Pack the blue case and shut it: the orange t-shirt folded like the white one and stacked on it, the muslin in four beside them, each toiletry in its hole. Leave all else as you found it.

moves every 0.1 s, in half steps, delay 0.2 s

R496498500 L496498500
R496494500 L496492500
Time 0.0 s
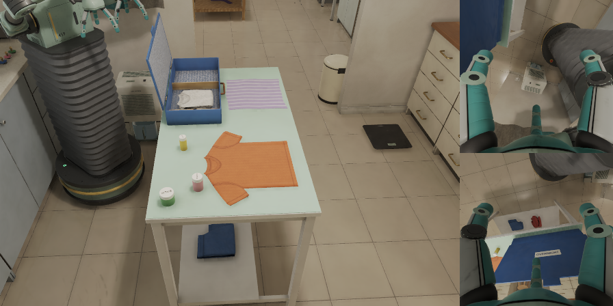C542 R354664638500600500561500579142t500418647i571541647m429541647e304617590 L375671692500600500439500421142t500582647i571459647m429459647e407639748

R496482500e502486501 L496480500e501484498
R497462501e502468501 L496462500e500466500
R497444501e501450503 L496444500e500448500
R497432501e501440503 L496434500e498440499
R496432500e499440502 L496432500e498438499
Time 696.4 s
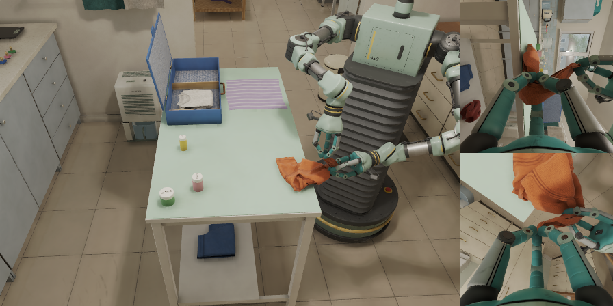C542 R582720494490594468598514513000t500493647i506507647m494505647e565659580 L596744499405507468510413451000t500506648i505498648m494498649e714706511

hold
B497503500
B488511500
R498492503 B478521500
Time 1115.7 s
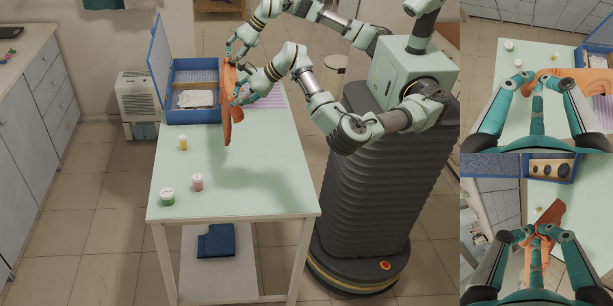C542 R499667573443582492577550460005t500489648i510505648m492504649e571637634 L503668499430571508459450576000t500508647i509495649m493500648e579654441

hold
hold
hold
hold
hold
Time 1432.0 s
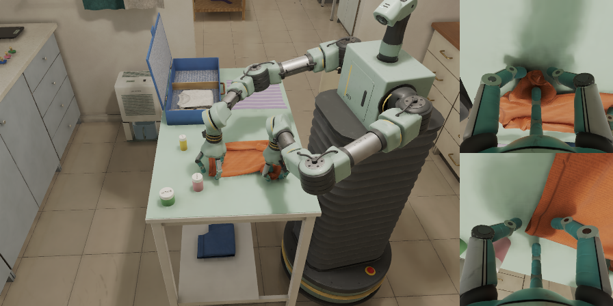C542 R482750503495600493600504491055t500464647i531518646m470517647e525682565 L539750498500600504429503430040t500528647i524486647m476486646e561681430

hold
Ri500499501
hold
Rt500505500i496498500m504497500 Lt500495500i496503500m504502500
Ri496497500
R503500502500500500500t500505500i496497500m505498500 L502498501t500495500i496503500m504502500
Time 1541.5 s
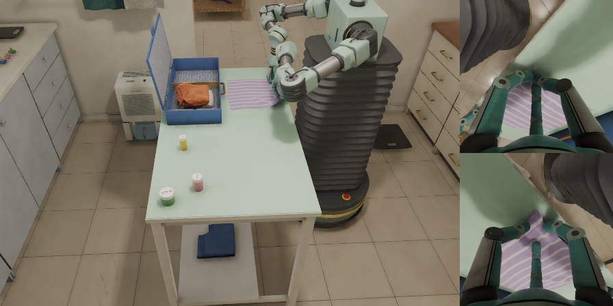C542 R555751680500600500531500405032t500480647i518511647m474515646e550691749 L558743622500600500479500402004t500503646i511492646m488493643e559686553

Ri496497500
Ri496497500
Rt500499500i496497500m500501500
Ri495497500
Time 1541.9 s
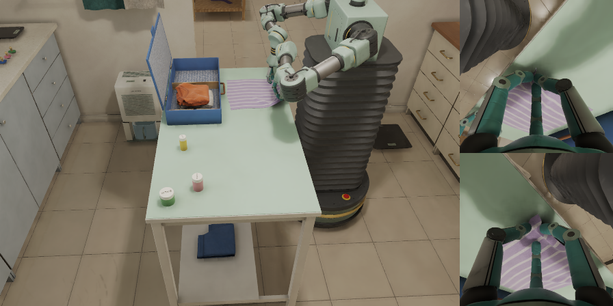C542 R555751680500600500531500405026t500481646i512507647m474514646e550691749 L558743622500600500479500402004t500503646i511492646m488493643e559686553

Ri495497500
Ri495497499
Ri494497499m499500500
Ri494497499
hold
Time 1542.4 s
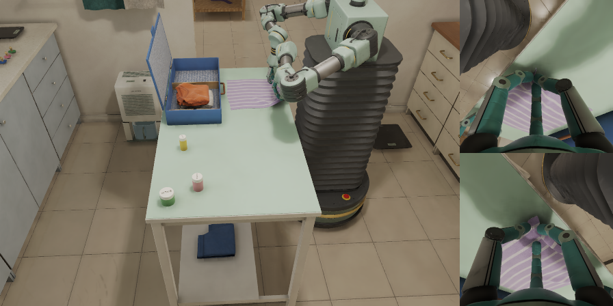C542 R555751680500600500531500405023t500480646i508504647m474515646e550691749 L558743622500600500479500402004t500503646i511492646m488493643e559686553

Rt500499501i495497500
Rt500501500i497498498m502499500
Rt500505498i493496495m507496498
Rt500508497i490494493m510494497
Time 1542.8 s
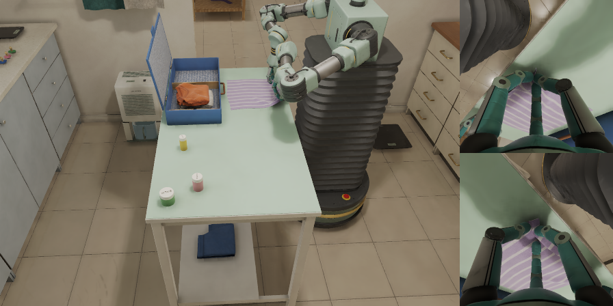C542 R555751680500600500531500405020t500480647i504502647m474515646e550691749 L558743622500600500479500402004t500503646i511492646m488493643e559686553

hold
Rt500506498
Rm503498499
Rt500506498
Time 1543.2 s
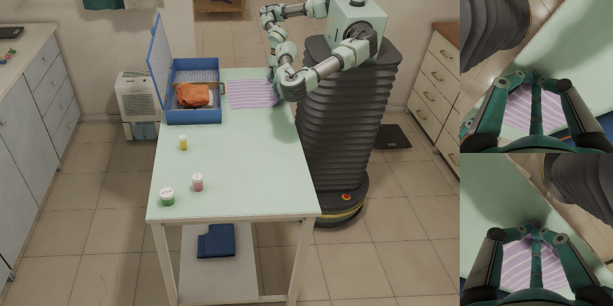C542 R555751680500600500531500405010t500484645i498500644m482510644e550691749 L558743622500600500479500402004t500503646i511492646m488493643e559686553

Ri494496496m503498499
hold
Ri494495496
Rt500506498
hold
Rm503498499
Ri493495496
hold
Rm504498499
Rt500507497
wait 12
R503498499
R503496499
R503494499
R503492499t500507497
R503488499i493494495
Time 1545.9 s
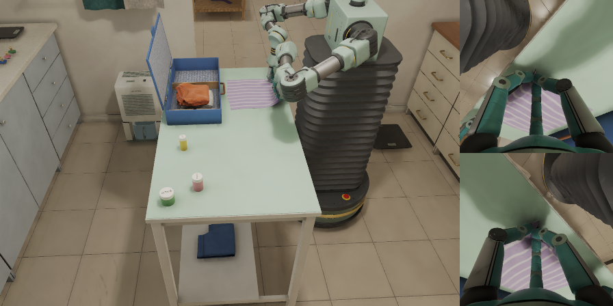C542 R555751680500600500531500405009t500485646i498500645m483510645e550691749 L558743622500600500479500402004t500503646i511492646m488493643e559686553

R502486501
R500482500
R498480499t500507497
R498478499
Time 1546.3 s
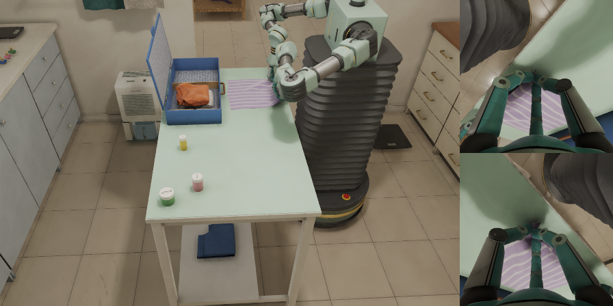C542 R555750680500600500531500405009t500485646i498500645m483510645e550690749 L558743622500600500479500402004t500503646i511492646m488493643e559686553

R498476499
R498476499
R497476498i492494495
R498478499
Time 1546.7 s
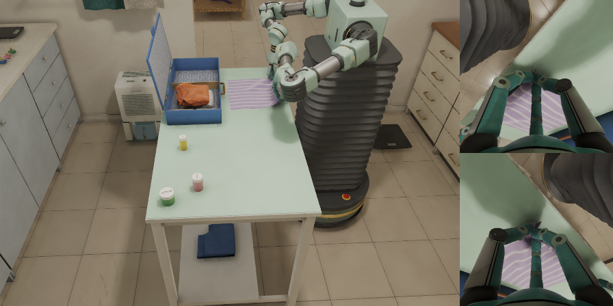C542 R555747680500600500531500405009t500485646i498500645m483510645e549687749 L558743622500600500479500402004t500503646i511492646m488493643e559686553

R498480499m505498498
hold
R500492500
hold
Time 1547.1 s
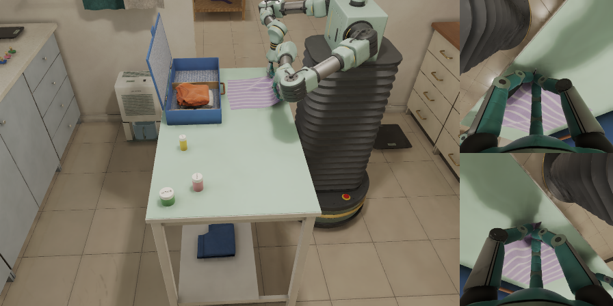C542 R554744679500600500531500405009t500485646i498500645m483510645e548684749 L558743622500600500479500402004t500503646i511492646m488493643e559686553

hold
hold
hold
hold
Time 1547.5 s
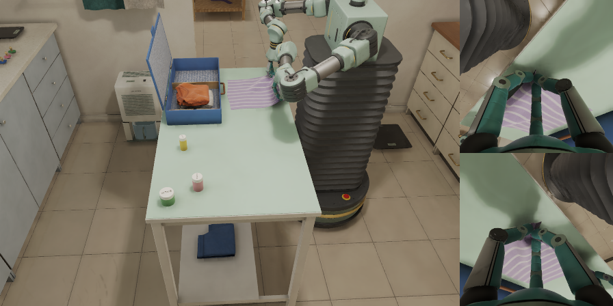C542 R554743679500600500531500405009t500485646i498500645m483509645e548683749 L558743622500600500479500402004t500503646i511492646m488493643e559686553

hold
R502498501
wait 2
R492486502496502500500 L491486499504498500500
R480476502491504499500e511502524 L480474497509496501500
R471464501485506498500 L467462496514494500500
R467462500482506498500 L463458496518494502500
R464460501482508498500 L461456495519492500500
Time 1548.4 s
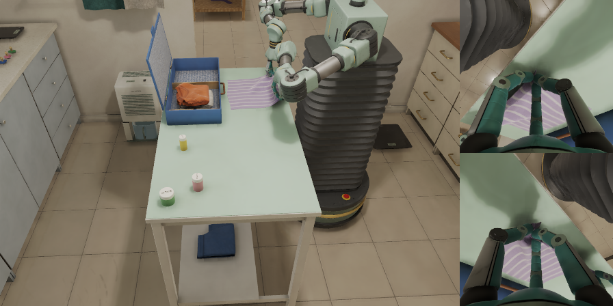C542 R552742680500600498530498405009t500485646i498500645m483509645e549683750 L557741622500600502480502402004t500503646i511492646m488493643e560685551

R462460500479508499500 L461458495521492501500
R462464500479510499500 L461462495521490501500
R464472501478512498500 L464470494521490501500
R467478500479514496500 L464476494520486498500
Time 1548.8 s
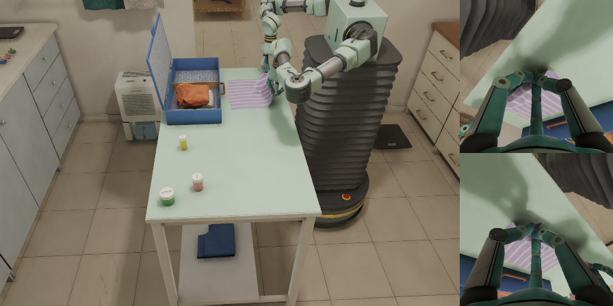C542 R546736679501599488526488404009t500485646i497500645m483509645e551682756 L551735622500599512484512402004t500503646i511492646m488493643e563683546

R468484502480518495500 L465482495521482497500
R468486502483520494500 L465486495519478496500
R468488502484522492500 L468488494519478496500
R471488501481524493500 L470488495519476496500
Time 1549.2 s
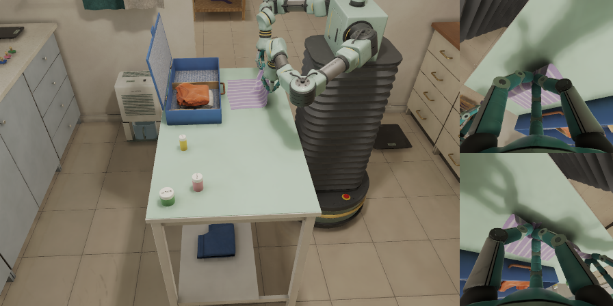C542 R540732679502597476519477405009t500485646i497500645m483509645e555683761 L544731621499597523491523403004t500503646i511492646m488493643e567684542

R471490501481524493500 L470488495519476496500
R473490502479526492500 L470490495520474494500
R471490501479526492500 L472490496522474495500
R473492502479526492500 L472492496522474495500e522524488
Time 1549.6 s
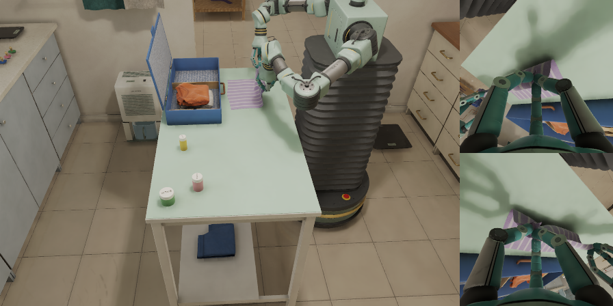C542 R535730679502594467505466406009t500485646i497500645m483509645e558685764 L539729621498594533505533406004t500503646i511492646m488493643e570686539

R473494502479528492500 L473494495522472495500e522528490
R473496502478528491500 L473494495523472493500
R475496503479528489500 L473496495523472493500
R475498503480528487500 L474498496521472489500
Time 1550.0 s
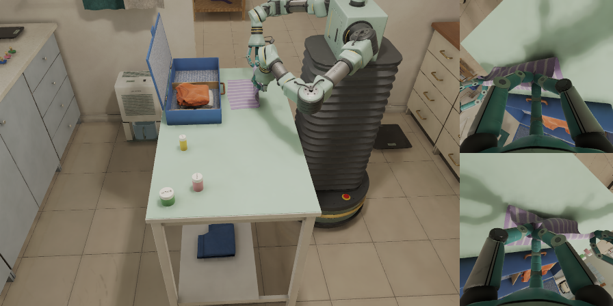C542 R530729679501590456490456411009t500485646i497500645m483509645e561687767 L534728620496590544520544412004t500503646i511492646m488493643e573689537

R475498503485530483500 L474498496518470486500
R476500501487530480500t500507497 L474500496516470482500t500494497i490508495
R476500501488530478500 L475500494515470479500
R478502501488528478500 L477504495515472479500t500494497
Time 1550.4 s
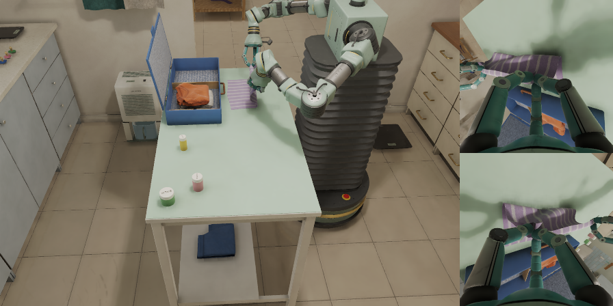C542 R526729679499584446472448419009t500485646i497500645m483510645e564690769 L529728620493584554536552423004t500502646i511491646m488493643e577692535

R478504501488528478500m505497498 L477504495515472479500m501501500
R480506502488528478500t500507497 L479506496514472481500t500494497
R480506502488530478500 L480506495514472481500t500494497
R482506503488530478500 L482506496514472481500i489509494
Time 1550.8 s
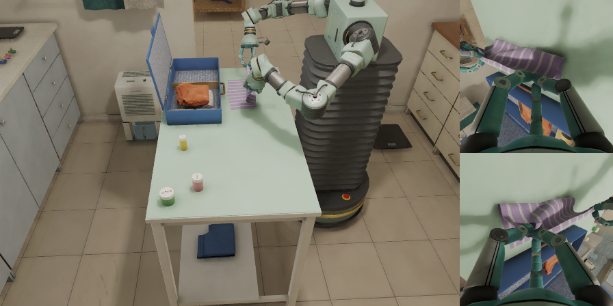C542 R521729679500580440453447429009t500486646i497501645m483510645e565691769 L525728620494580560554553435004t500502646i511491647m488493643e577694535

R481506504488530478500 L480506495514470481500t500494497
R482508503487528480500t500508497 L482508496514472481500t500494497
R482508503487528480500 L482508496514472481500m502501499
R483508504488526481500m506497497 L482508496514472481500t500494497
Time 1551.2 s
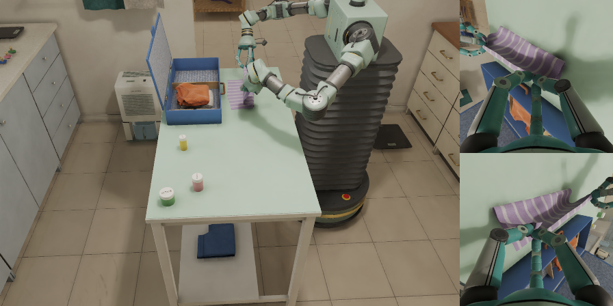C542 R518731679500576435436449442009t500486646i497501645m482510645e565693769 L521730619492576565569551449004t500501646i511491648m489493643e578695535

R483508504489526479500 L484508495514474481500
R485508502491526480500 L484508495512474481500i488510493
R485508502492526479500m506496497 L484510495510476480500t500494497
R486508503495524478500 L484510495508476479500
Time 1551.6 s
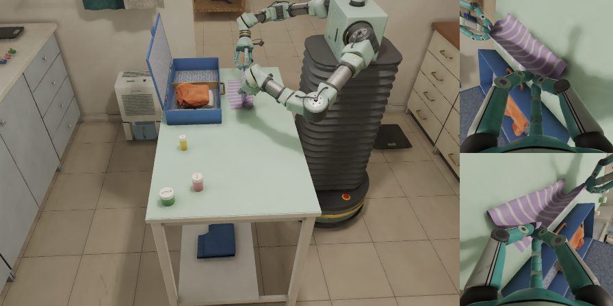C542 R515732679498571430423454456009t500486646i497501646m482510645e567695769 L517731619490571570581546464003t500500645i512491648m489493643e579697535

R486510503497522479500 L486510496508476479500
R486510503497522479500 L486510496505478480500
R487510501497522482500 L487510494504480482500
R489510503497520482500 L489510495504480482500
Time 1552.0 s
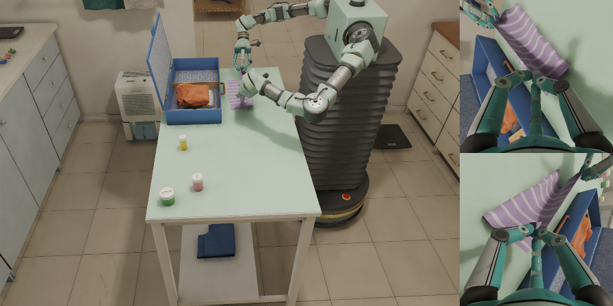C542 R512734679497568427413463469008t500486646i497501646m483510645e566696769 L514733619489568572590538479003t500500646i513492648m489493643e579698536

R489512503497518482500 L489510495506482483500
R491512504497518482500 L490510496505482484500
R491512504499518483500 L490512496505484484500
R491510504498516485500 L492512495502484485500
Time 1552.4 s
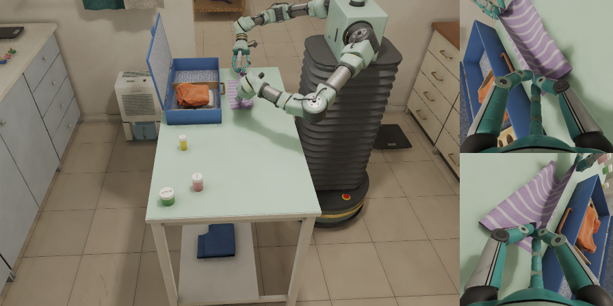C542 R510736678496567426406472480008t500486646i498501646m483510645e566696768 L512735618488567573595528490003t500500645i513492648m489493643e578699537

R492510505500516486500 L493510496502486485500
R492508505499514487500 L493508496503486488500
R495508504500512488500 L495506497502488489500
R496504502500508493500 L498504496503492492500i486507493
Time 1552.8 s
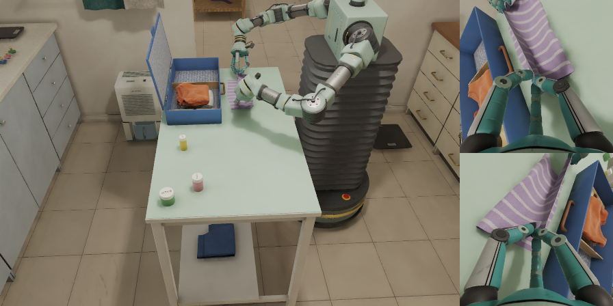C542 R508738678495566425403481489008t500486646i498501646m483510645e565697767 L510738618487567574598520499003t500500645i513493648m489493643e578699537

hold
hold
R502498504 Lt500494497
hold
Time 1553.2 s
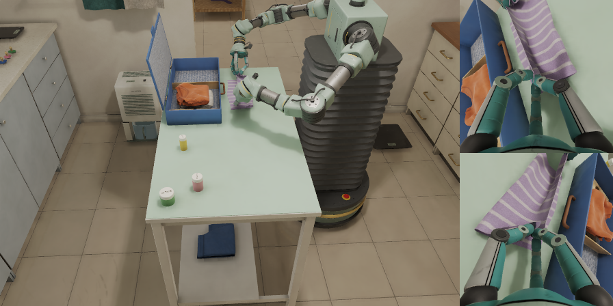C542 R507740678495566425401486494008t500486646i498501646m483510645e565697766 L509739618487566574599514505003t500500645i513493648m489493643e577700538

hold
L504496498m502502499
R503496502 L506496499499500502500
R505496503 L506494499
R506494501502498501500 L507492500i486508492
R509494501501498503500 L509490501498502503500
R509492501 L511488502
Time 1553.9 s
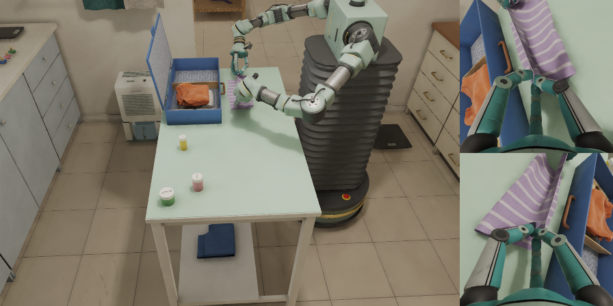C542 R507739678495566425401486495008t500486646i498501646m483510645e565697766 L509739619487566574599514505003t500499646i513493648m489493643e578700538

R510492499501498503500 L512488503
R512490500501498503500 L512486503499502502500
R513488499502498504500 L515484502498504503500
R514488500502496504500 L518482502
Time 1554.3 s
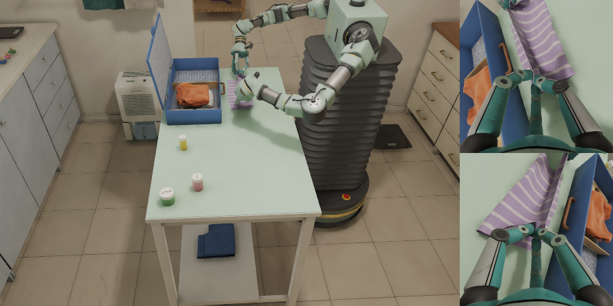C542 R508739678495566425401485494008t500486646i498501646m483510645e566697767 L510737619486566574599516504003t500499646i513493648m489493643e578699537

R516486501502496504500 L521480501498504503500
R519484500502494504500 L522478502498506503500
R523482500501494506500 L527474503497506505500
R526480500503494507500 L528470504497508505500
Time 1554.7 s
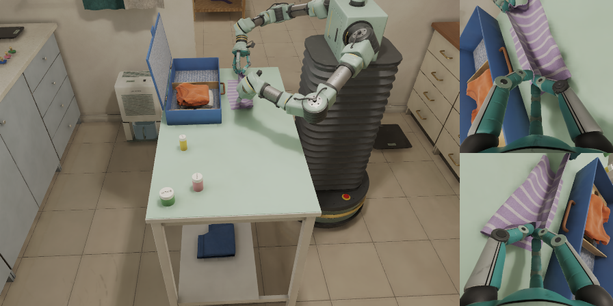C542 R510737678495567426402483491008t500486646i498501646m483510645e566696768 L513735619487567573598517502003t500499646i513493648m489493643e579698536

R529478502503494507500 L531468503497508505500
R531476500504492505500 L534468502497508505500
R531478503504492505500 L537470502497506505500
R532480501504492505500 L536472503497506505500
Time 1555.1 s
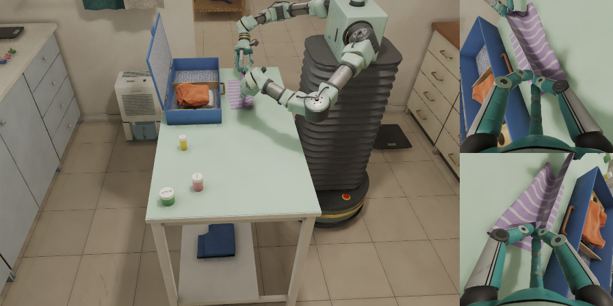C542 R514734678495568426403480488008t500486646i498501646m483509645e567695770 L517731620488568573598520498003t500499645i513493648m489492643e580696534

R532484501504492505500 L534478502495508504500
R529488502503492507500 L534482502495508504500
R529490502501492506500 L532488501497508505500
R529492502501492506500 L531490503497508505500
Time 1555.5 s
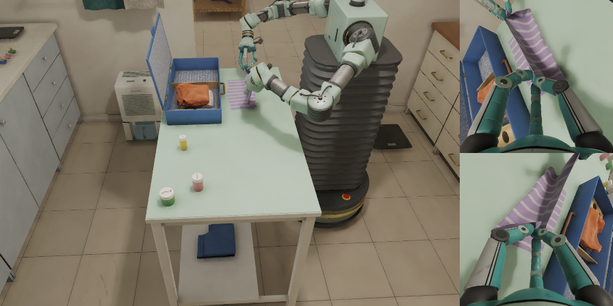C542 R518732678496569428404477483008t500486646i498501646m483509645e568693772 L523727620488569572597523494003t500499645i513493648m489492643e582693531

R528492501503492507500 L529492502497508505500
R527492503503492507500 L529492502496508507500
R525492501504492505500 L528492501496508507500
R524494503502494504500 L528492504497508505500
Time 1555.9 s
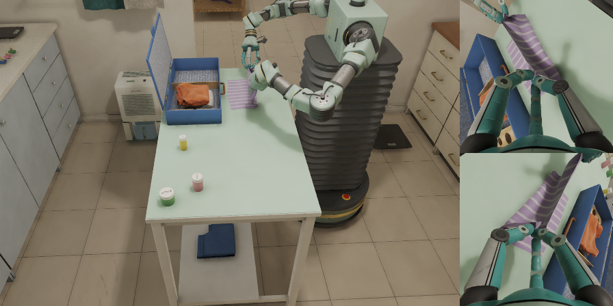C542 R523731678497570428406474479008t500486646i498501646m483509645e570692774 L527726620490570570596525489004t500499645i513494648m489492643e583692530

R522494502502494504500 L527494503497508505500
R522494502502494504500 L524494503
R521496501502494504500 L523496500498506503500
R519496500502494504500 L521496501498506503500
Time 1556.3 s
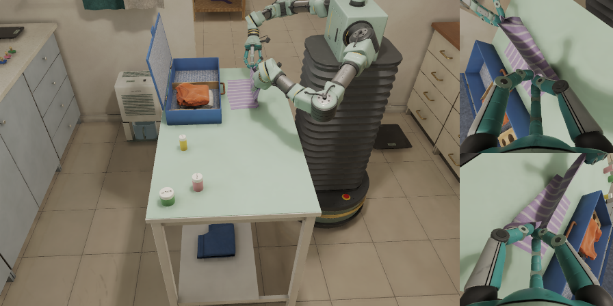C542 R526730679498571429407472475008t500486646i498501646m483509645e571691775 L531725621490571570595528484004t500498645i513494648m489492643e584691528

R516496501501494506500 L519496500498506503500
R515496502 L516498501
L512498500499504502500
hold
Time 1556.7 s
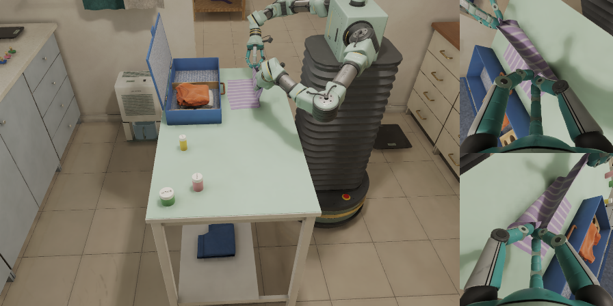C542 R529730679499572430409470471008t500486646i498501646m483509645e572691776 L535725621491572569594530481004t500499645i513494648m489492643e586691527

R504498500
hold
hold
hold
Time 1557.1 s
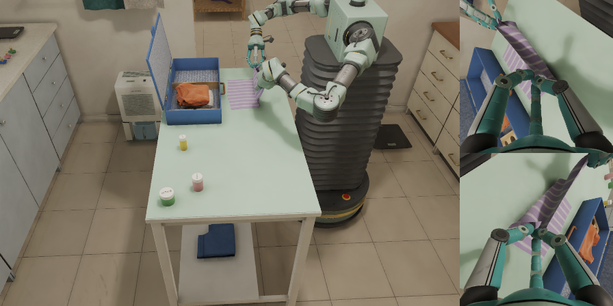C542 R530730679499572430409470471008t500486646i498501646m483509645e573691777 L535725621492572569593530480004t500498645i513494648m489492643e586691527

hold
L503496502
hold
hold
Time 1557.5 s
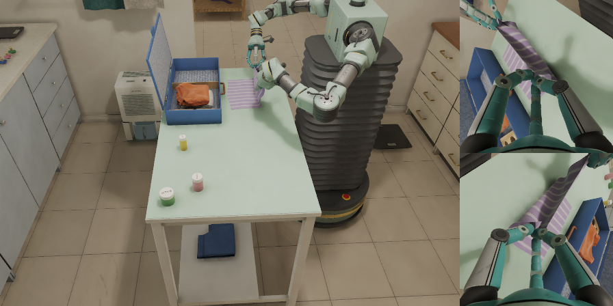C542 R530730679499572430409470471008t500486646i498501646m483509645e573691777 L535725621492572569593530480004t500498645i513494648m489492643e586691527

hold
hold
hold
hold
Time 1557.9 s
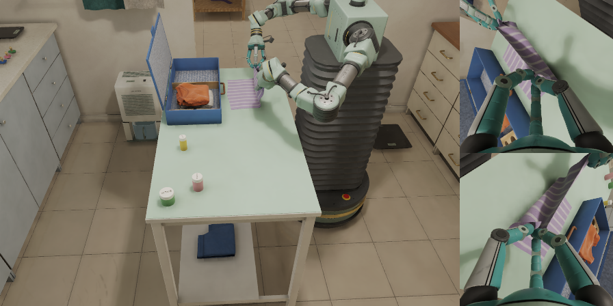C542 R530730679499572430409470471008t500486646i498501646m483509645e572691777 L536725621492572569593530480004t500498645i513494648m489492643e586691527

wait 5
R497500501 L496500500500498500500
R490502501501502498500 L489502498501496498500
R484504499499504497500 L482504498501494498500
R479506499499506497500 L478506498502494497500
R477506500498508496500 L476508497502494497500
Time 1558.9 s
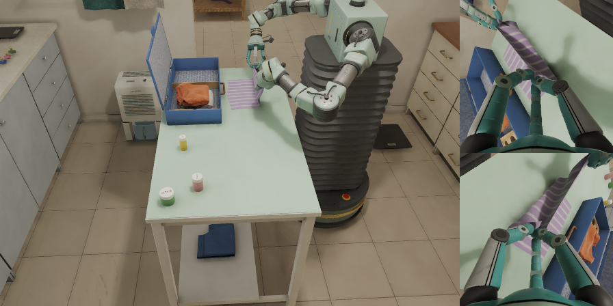C542 R529730679499572430409470471008t500486646i498501646m483509645e572691776 L535725621491572569593530481004t500498645i513494648m489492643e586691527

R477508500499508494500 L473510497502494497500
R474508500499508494500 L472510496502492497500
R472510499499508494500 L471512498503492495500
R471512501499510494500 L469512497503492495500
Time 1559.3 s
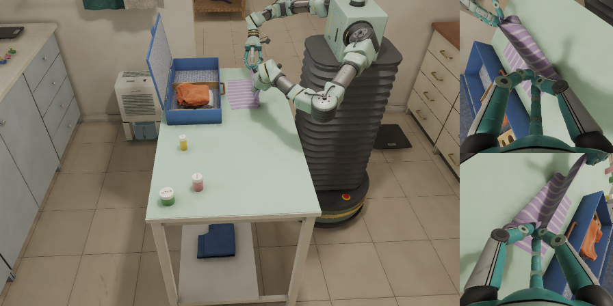C542 R525731679498571430407472475008t500486646i498501646m483509645e571692775 L531726620490571569595528484004t500498645i513494648m489492643e584692529

R471512501499510494500 L467514496503492495500
R469514500499512494500 L465514495501490494500
R469514500500512493500 L464516497501488494500
R469516500498512492500 L464518497501488494500
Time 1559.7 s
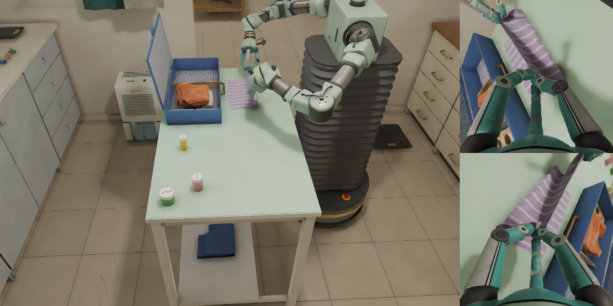C542 R520734678497571429405475479008t500486646i498501646m483509645e569693773 L525729620490570570596526489004t500498645i513494648m489492643e583694531

R469516500498512492500 L464520497501488494500
R469516500498512492500 L465522495501488491500
R471516501500512493500 L467522496501488491500
R474516500500510493500 L467522496501488491500
